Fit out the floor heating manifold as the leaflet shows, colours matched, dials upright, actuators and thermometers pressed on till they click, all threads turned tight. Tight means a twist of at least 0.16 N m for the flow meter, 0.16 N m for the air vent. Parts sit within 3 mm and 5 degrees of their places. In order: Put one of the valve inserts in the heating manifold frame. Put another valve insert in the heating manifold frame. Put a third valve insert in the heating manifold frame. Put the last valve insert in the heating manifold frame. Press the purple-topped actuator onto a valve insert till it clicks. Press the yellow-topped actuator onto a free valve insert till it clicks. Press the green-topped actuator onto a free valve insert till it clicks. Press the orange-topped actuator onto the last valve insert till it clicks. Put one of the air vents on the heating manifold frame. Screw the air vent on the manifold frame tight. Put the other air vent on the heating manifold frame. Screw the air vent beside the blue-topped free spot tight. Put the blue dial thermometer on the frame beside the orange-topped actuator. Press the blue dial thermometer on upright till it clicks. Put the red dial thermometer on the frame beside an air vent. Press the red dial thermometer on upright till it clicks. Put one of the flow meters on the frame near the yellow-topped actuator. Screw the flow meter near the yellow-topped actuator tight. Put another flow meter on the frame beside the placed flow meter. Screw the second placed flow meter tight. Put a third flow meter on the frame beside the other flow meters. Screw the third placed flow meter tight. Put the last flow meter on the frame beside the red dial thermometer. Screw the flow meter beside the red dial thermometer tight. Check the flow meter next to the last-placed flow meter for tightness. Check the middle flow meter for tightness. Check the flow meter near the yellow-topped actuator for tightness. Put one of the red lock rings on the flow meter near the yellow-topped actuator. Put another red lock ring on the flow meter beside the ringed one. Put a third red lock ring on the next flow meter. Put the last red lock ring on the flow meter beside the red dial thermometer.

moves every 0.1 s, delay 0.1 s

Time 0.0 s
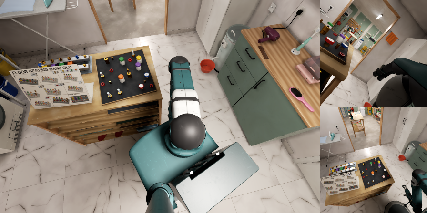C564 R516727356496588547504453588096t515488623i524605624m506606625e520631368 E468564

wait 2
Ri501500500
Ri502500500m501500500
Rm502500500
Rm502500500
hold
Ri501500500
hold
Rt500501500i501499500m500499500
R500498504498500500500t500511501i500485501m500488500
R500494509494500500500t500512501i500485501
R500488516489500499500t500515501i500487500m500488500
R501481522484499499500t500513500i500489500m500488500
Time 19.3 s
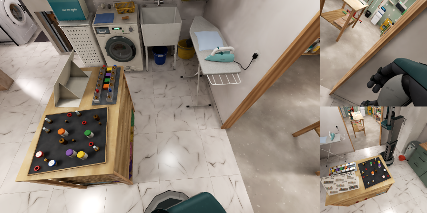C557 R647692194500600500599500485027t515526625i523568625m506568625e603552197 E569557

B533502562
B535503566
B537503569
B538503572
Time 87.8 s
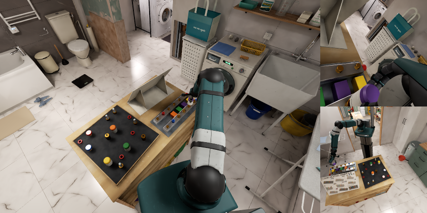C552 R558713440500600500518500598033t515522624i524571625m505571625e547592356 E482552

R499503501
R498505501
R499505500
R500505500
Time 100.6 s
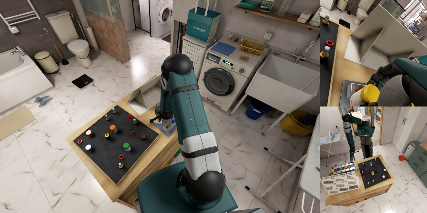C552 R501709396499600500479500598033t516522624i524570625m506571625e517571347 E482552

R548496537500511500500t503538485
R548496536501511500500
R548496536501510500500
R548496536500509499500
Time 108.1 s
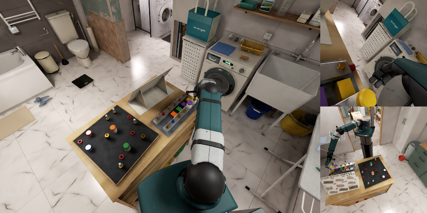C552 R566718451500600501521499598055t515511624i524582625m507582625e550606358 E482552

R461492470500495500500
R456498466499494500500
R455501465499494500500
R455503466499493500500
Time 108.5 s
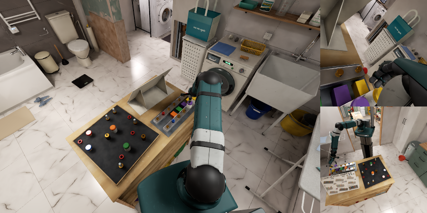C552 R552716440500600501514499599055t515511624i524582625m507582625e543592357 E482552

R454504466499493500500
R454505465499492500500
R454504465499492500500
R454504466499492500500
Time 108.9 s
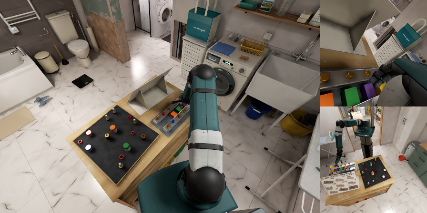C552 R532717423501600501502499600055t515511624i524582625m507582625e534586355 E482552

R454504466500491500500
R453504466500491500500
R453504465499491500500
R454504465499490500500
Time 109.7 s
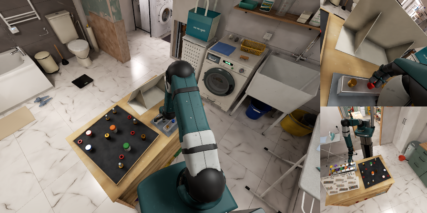C552 R498720396500600501475499597055t515511624i524582625m507582625e512581351 E482552

R454504465500488500500
R453504464500487500500
R453504465500487500500
R453504464499487500500
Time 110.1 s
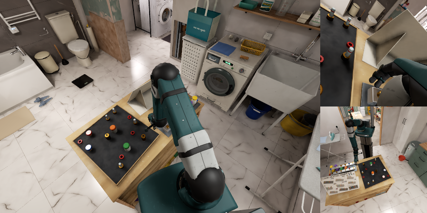C552 R480722382501600501458499591055t515511624i524582625m507582625e498582346 E482552

R454503464499487501500
R454503464500486501500
R454504464500486500500
R453505464500486500500
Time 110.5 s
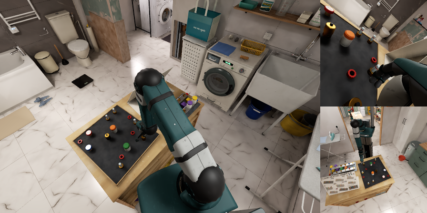C552 R460723366500600501440500580055t515511624i524582625m507582625e485583339 E482552

R454506465500486500500
R458507467500488500500
R467508474499491500500
R478507483499494501500
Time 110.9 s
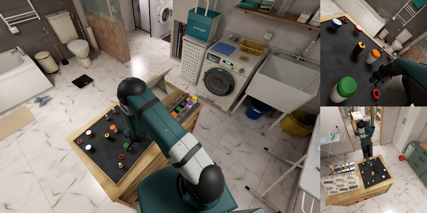C552 R446726354500600501428500569055t515511624i524582625m507582625e474586331 E482552

R489505491
R496501497500499501500
hold
hold
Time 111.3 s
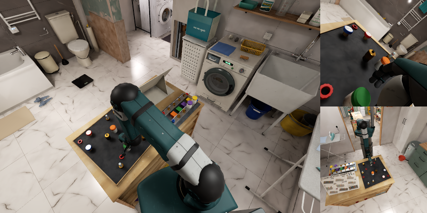C552 R442727351500600501425500566055t515511624i524582625m507582625e472587329 E482552

hold
R500505498
R500511496
R500516497
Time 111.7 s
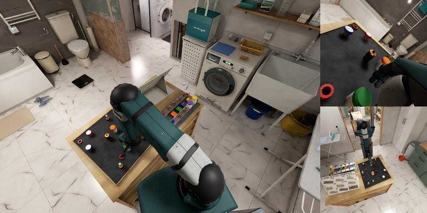C552 R442730350500600500425500566055t515511624i524582625m507582625e471589329 E482552

R500518499
R500512500
hold
hold
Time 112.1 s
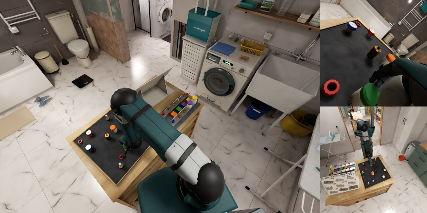C552 R442734350500600500425499566055t515511624i524582625m507582625e470594330 E482552

hold
R500500500t500505500i500495500m500495500
hold
Rt500505500i500495500m500495500
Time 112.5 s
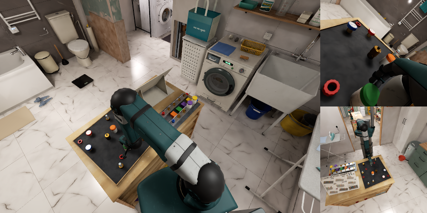C552 R442734350500600500425499566048t515515624i524578625m507578625e470594330 E482552

Rt500504500i500495500m500495500
Rt500504500m500495500
Rt500504500i500496500m500495500
Rt500503500i500496500m500495500
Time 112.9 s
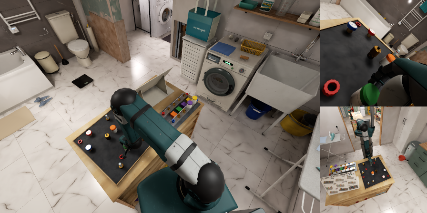C552 R442734350500600500425499566040t515519624i524573625m506573625e470594330 E482552

Rt500504500i500496500m499500500
Rt500499500i500496500m500501500
Rt500506499i499498500m500496499
Rt501521495i498491498m500489496
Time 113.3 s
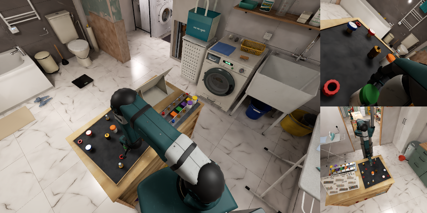C552 R441734350500600500425499566038t515518624i524571625m506573625e470594330 E482552

Rt502524494i498490497m500488496
R501493501t502526493i499489497m500488496
R502479502t502527493i499488497m499487496
R509467506500502500500
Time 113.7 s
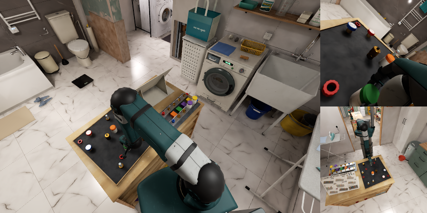C552 R442731350500600500425500566035t515521624i524570625m506571625e471590329 E482552

R520461514500506500500
R531465522500509500500t503530491i498486497m500485495
R539474528500512500500t504533489i498484496m500483494
R544484532499513499500t504537487i497482495m500481493
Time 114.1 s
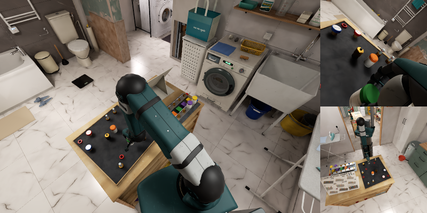C552 R453717358499600501433499575034t515522624i524570625m506571625e481577332 E482552

R546491534500514499500t504537486
R548495534500514500500
R549497534500515500500
R549497534500514500500
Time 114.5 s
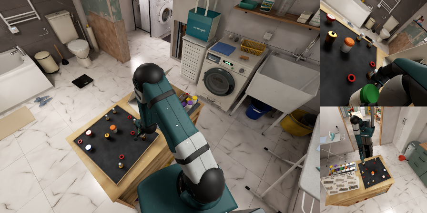C552 R471714371500600500450500587034t515522624i523570625m506571625e494574340 E482552

R549498535500514499500
R549498535500514499500
R549498534501513500500
R549498533501513500500
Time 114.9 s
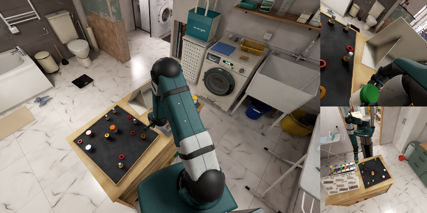C552 R490714385500600500468500595034t515522624i523571625m506571625e507574346 E482552

R549498534500513500500
R549498534500512499500
R549497534500511499500
R548497533501511500500
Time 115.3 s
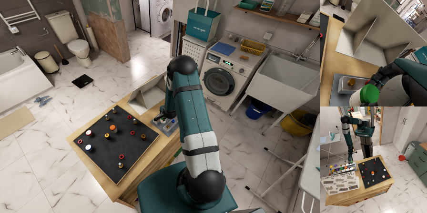C552 R508713399500600500484500599034t515522624i523571625m506571625e520575350 E482552

R549497533501511500500
R549498533500511500500
R548498533500510500500
R548499533500509500500
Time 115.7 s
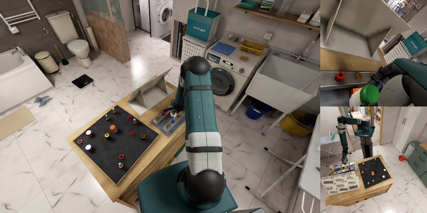C552 R527712413500600500500500600034t515522624i523571625m506571625e531578352 E482552

R548499533501509499500
R543501528501507499500
R534504522501505500500
R521505513500504500500
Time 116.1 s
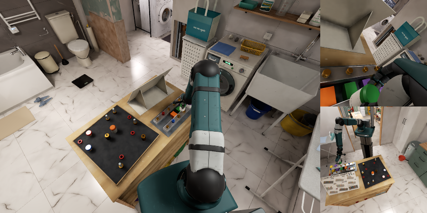C552 R543713425500600500510500599034t515522624i523571625m506571625e540583354 E482552

R510502506
hold
hold
hold
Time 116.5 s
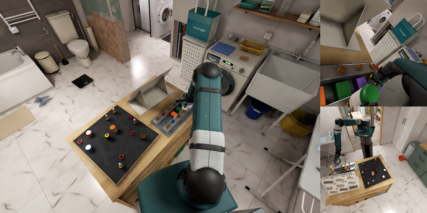C552 R546714427500600500512500599034t515522624i523571625m506571625e541585354 E482552

R501501500
R501502500
R500503500
R500504500
R500506500
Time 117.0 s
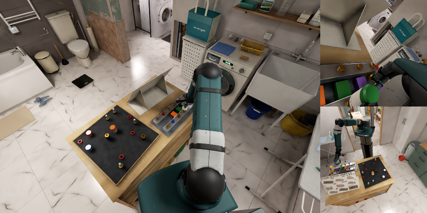C552 R546715427500600500512500599034t515522624i523571625m506571625e541586355 E482552

R500506500
R500506500t503536486
R500505500
R500506499
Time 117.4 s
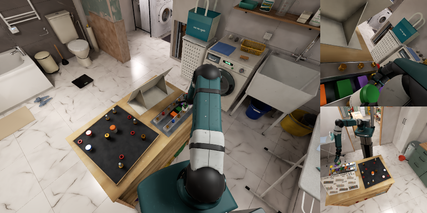C552 R546717427500600500512500599034t515522624i523571625m506571625e541588356 E482552

R500506499
R500506500
R500505500
R500505500
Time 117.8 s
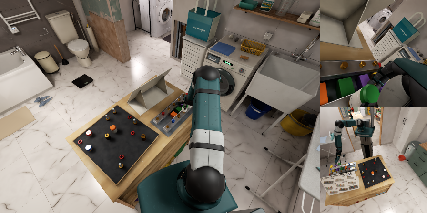C552 R546720427500600500512500599034t515522624i523571625m506571625e542590356 E482552

R500505500
R500506500
R500506499
R500506499
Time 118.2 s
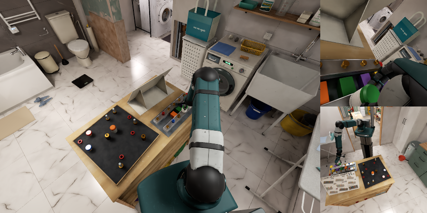C552 R546723427500600500512500599034t515522624i523571625m506571625e542592357 E482552

R500506500
R500506500
R500506500
R500505500
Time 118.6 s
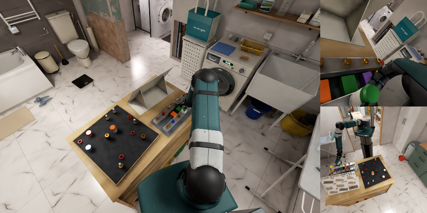C552 R546725427500600500512500599034t515522624i523570625m506571625e542594358 E482552

R500508499
R500510499
R500512499
R500514499
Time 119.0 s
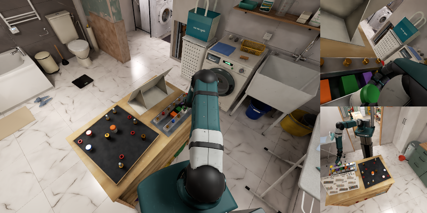C552 R546725428500600501512499599034t515522624i523570625m506571625e542595358 E482552

R501514499
R501501500499500500500
hold
hold
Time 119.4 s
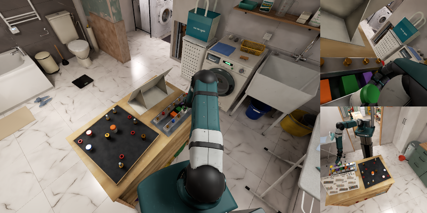C552 R546725427500600500512500599034t515521624i523570625m506571625e542594358 E482552

hold
hold
hold
R500500501
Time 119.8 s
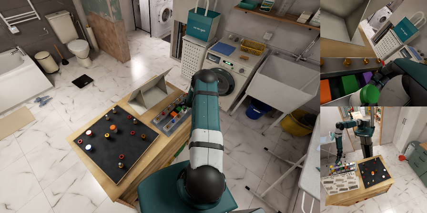C552 R546725427500600500512500599034t515521624i523570625m506570625e542594358 E482552

hold
hold
hold
R500500500
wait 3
Rt503527492i499488497m500487495
Rt501508499i500496499m500496499
Rt500499500i500501500m500501500
Rt500497500i499503500m500503500
Rt500495500i499505500m500505500
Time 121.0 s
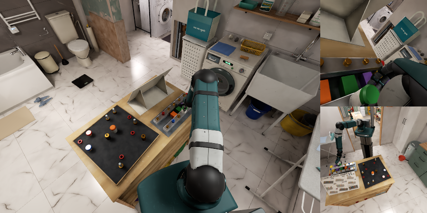C552 R546725427500600500512500599038t515518624i524572625m506572625e542594357 E482552

Rt500490500i500512500m500512500
Rt500492500i500509500m500509500
Rt500496500m500505500
Ri500501500
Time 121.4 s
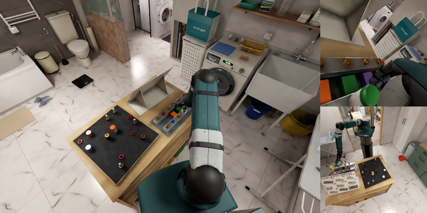C552 R546725427500600500512500599056t515511624i523582625m506582625e542594357 E482552

Rt500501500
R500498500
R500487499
R497478497500499500500
R483477494500497500500
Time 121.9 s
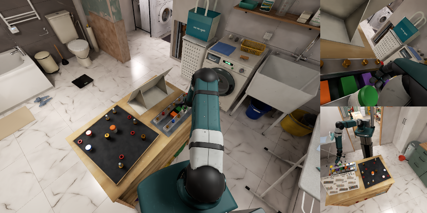C552 R545719426500600500511500599055t515511624i523582625m506582625e541590356 E482552

R467484490500494500500
R454491487500491500500
R448497485499490500500
R445501484499489500500
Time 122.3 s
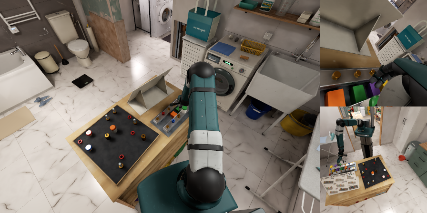C552 R527716421500600500499500600055t515511624i523582625m506582625e533584355 E482552

R444503484500489500500
R444504484500489500500
R444503484500489500500
R444504483500489500500
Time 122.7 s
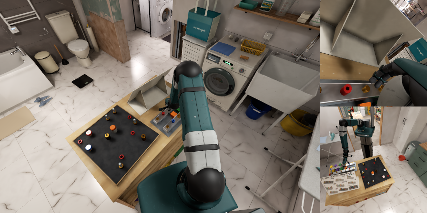C552 R508717415501600500485500599055t515511624i523582625m506582625e520583353 E482552

R443504484500489501500
R443504484500489501500
R443504484500489500500
R444504483500488500500
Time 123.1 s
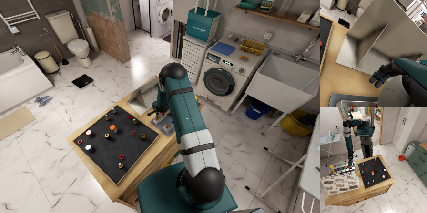C552 R485719408500600501469499595055t515511624i523582625m506582625e508584351 E482552

R444504483500488500500
R444503483500489500500
R443504483499489501500
R443504483500489501500
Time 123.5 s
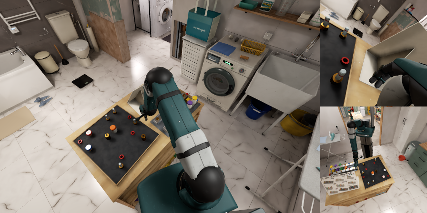C552 R463720401500600500454500589055t515511624i523582625m506582625e495586347 E482552

R444504483500489500500
R444503483500489500500
R444503483500490501500
R444504482500490501500
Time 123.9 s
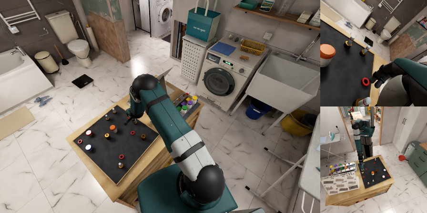C552 R438722393500600500440500580055t515511624i523582625m506582625e484590341 E482552

R444504483500490500500
R445506483500490500500
R448506484500491501500
R458508486500493501500
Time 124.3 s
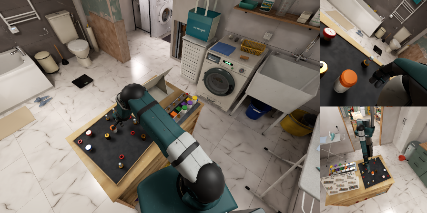C552 R419724387500600500430500572055t515511624i523582625m506582625e474597335 E482552

R471508490500496501500
R484505495500498501500
hold
R499500499
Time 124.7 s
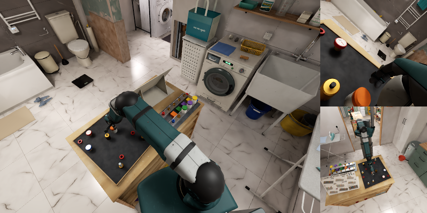C552 R411726385500600500427500569055t515511624i523582625m506582625e471601333 E482552

hold
R500502500
R500509500
R500517500
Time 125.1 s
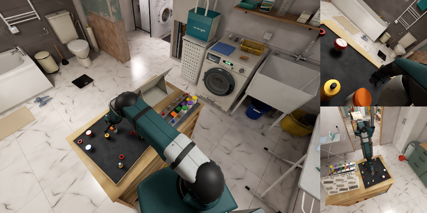C552 R411728385500600500428500569055t515511624i523582625m506582625e470602333 E482552

R500519500
R500517500
R500509501
hold
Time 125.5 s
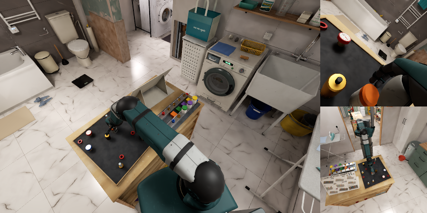C552 R411734385500600500428500569055t515511624i523582625m506582625e470609334 E482552

hold
Rt500502500i500499500m501499500
Rt500506500i500495500m501495500
hold
Rt500505500i500495500m500495500
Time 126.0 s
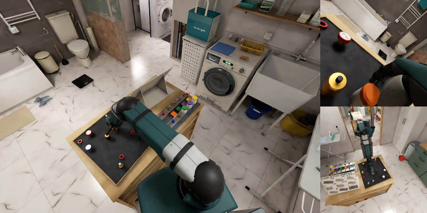C552 R411734385500600500428500569048t515515624i523578625m507578625e470609334 E482552

Rt500504500i500495500m500495500
Rt500504500i500495500m500495500
Ri500496500m500495500
Rt500503500i500495500m500495500
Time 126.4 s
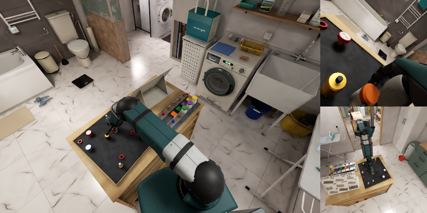C552 R411734385500600500428500569038t515519624i523572625m507572625e470609334 E482552

Rt501500500i501500500m499500500
Rt501516497i499493499m499494498
Rt503531491i499487496m499487495
Rt504539486i498481495m500482493
Rt503536487m500482493
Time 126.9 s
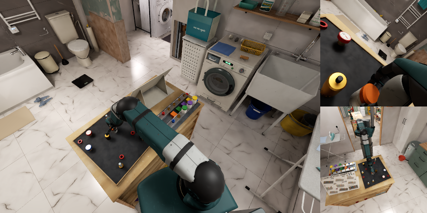C552 R411734385500600500428500569034t516522624i524572625m506572625e470609334 E482552

R502492500t503537486i497479494m499480493
R505480500
R517472501500502500500
R533472501500504500500t504538485
